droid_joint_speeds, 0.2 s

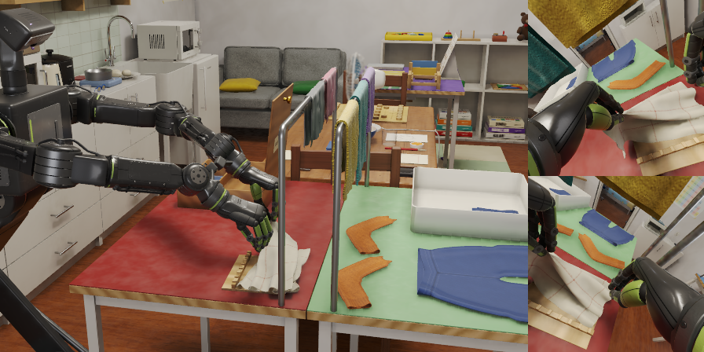R joints 91 27 -105 65 -114 34 -125, 709 -131 908, 17 20 -97, 98 7 19, 0, tips 14 42 124, 22 52 125, 4 56 125, -13 53 122, -28 55 110. L joints 83 12 -90 60 44 -54 70, 709 30 913, 21 -12 -97, -98 -7 -21, 0, tips 15 -39 125, 22 -53 126, 3 -52 125, -13 -47 122, -27 -49 109. Torso joints 384. Base. Camera 1047 -1532 1527, -21 93 -30, 98 22 -1

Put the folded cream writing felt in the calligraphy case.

[-0.06, -0.07, -0.03, 0.00, -0.18, 0.09, 0.28, 0.65, -0.002, -0.090, 0.002, 0.000, 0.088, -0.004, 0.000, 0.064, -0.004, 0.000, 0.067, -0.004, -0.001, 0.070, -0.004, 0.00, 0.00, 0.00, 0.00, 0.00, 0.00, 0.00, 1.00, 0.000, 0.000, 0.000, 0.000, 0.000, 0.000, 0.000, 0.000, 0.000, 0.000, 0.000, 0.000, 0.000, 0.000, 0.000, 0.000, 0.000, 0.000, 0.00]
